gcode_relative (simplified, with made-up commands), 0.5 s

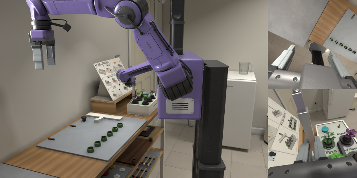R 299 -759 185, -27 -82 -50, -95 32 0, 15. L 544 219 484, 0 0 -100, 0 -100 0, 94. Base. Camera 153 1105 613, 7 -97 -24, -100 -7 -1

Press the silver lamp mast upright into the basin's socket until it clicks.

T1 G91 G1 X0.3 Y0.6 Z-12.1 A0.0 B0.0 C0.0 S0.0
